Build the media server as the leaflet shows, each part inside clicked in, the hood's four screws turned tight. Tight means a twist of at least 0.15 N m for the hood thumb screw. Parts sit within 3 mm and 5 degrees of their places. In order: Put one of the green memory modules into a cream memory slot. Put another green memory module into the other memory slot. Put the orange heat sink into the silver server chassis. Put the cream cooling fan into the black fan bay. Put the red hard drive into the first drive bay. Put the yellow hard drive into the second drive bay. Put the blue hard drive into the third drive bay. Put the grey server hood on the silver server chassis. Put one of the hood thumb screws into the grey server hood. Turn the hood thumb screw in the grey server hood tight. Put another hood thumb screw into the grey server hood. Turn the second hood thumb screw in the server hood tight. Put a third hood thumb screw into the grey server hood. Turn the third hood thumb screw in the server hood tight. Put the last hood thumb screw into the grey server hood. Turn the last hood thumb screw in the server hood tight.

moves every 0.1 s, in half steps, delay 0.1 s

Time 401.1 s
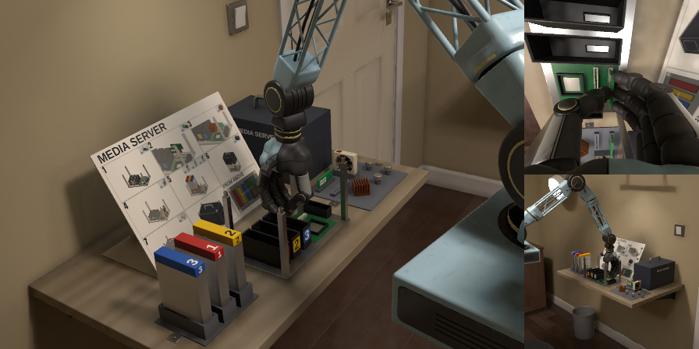C528 R499686565492600506420490560000t500489674i530511677m500511677r470511677e542520513

hold
hold
R500518498
R500510498
R500502498
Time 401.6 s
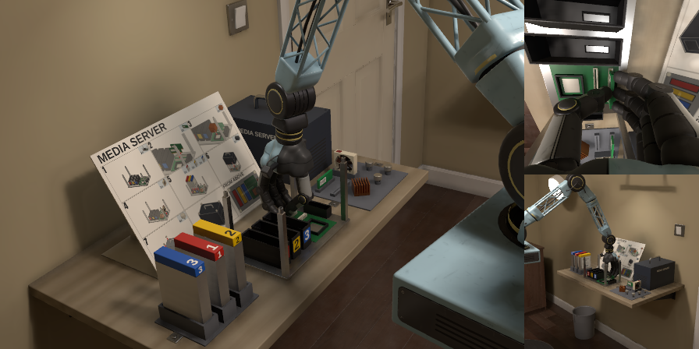C528 R500687565491599506421489560000t500489674i530511677m500511677r470511677e542520513

R500496498
hold
R500496500
hold
hold
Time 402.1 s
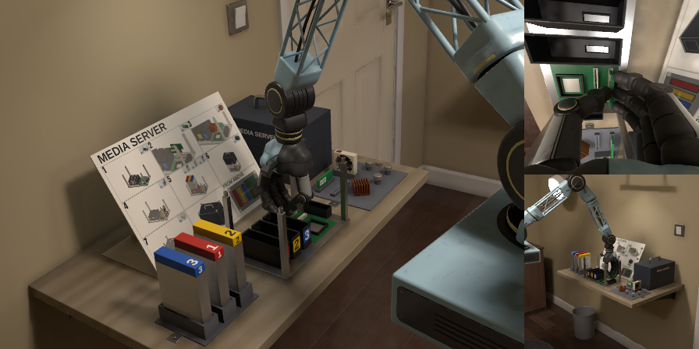C528 R500686565492599506421490560000t500489674i530511677m500511677r470511677e542519513

R502498498t500519490i500489496m500489496r500489496
Rt500501500i500499500m500499500r500499500
R500498500t500499500i500501500m500501500r500501500
R500494500
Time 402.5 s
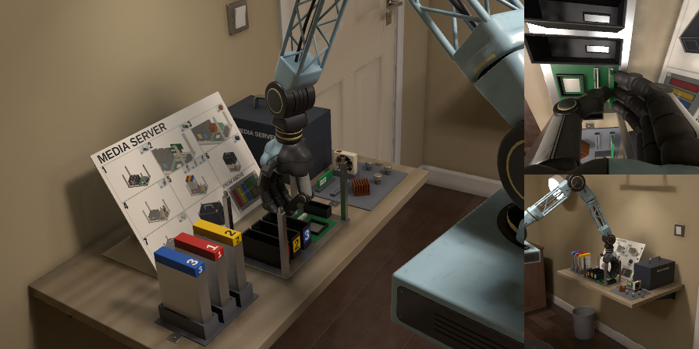C528 R500686565492599506421490560001t500487675i530512678m500512678r470512678e542519513

R500478500t500500499i500501499m500501499r500501499
R500456500t500500499
R500434498t500497500i500503500m500503500r500503500
R500420500t500496501i500504501r500503501
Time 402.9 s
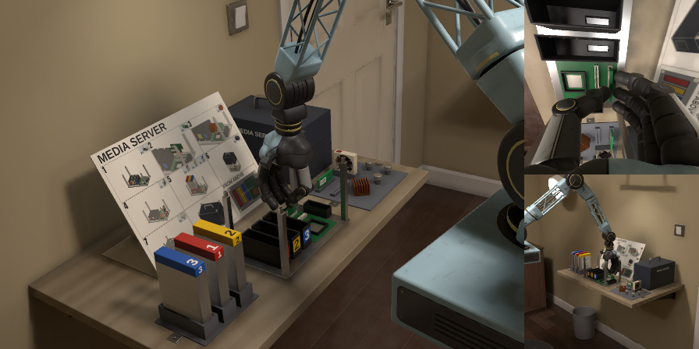C528 R500679565492599506421490560003t500486674i530513677m500513677r470513677e544516511

R500408500t500496501m500503501r500503501
R502400502t500497501
R505396507
R511400517500500500500t500498500
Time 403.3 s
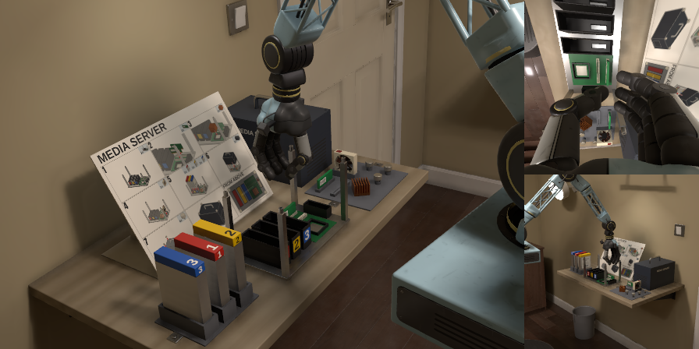C528 R500659565492599506421490560010t500483675i530516678m500516678r470516678e550505501

R526424540503500505500t500498500m500501500
R543450567505498507500
R553478583506498510500
R558496588506500510500
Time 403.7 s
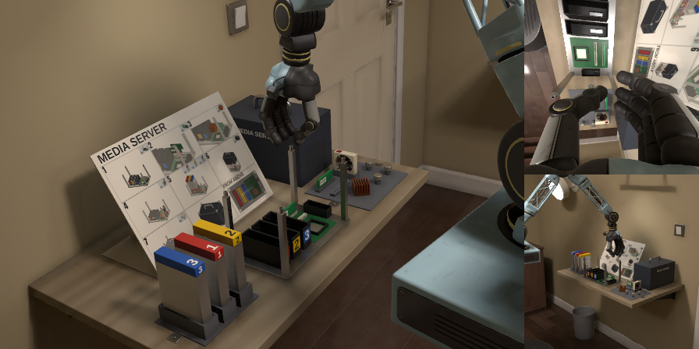C528 R507644576488599509420485559012t500481676i530516678m500517678r470516678e559498497

R559508587506500510500
R559514587508500510500
R555526584508500510500
R551540577508500510500
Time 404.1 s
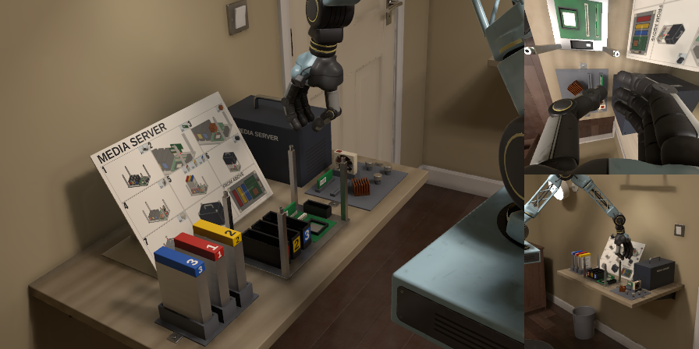C528 R519646595481597514422477558013t500481676i530516678m500517678r470516678e570502506

R540564562507500508500
R529584543505502505500
R514598519
R501600504
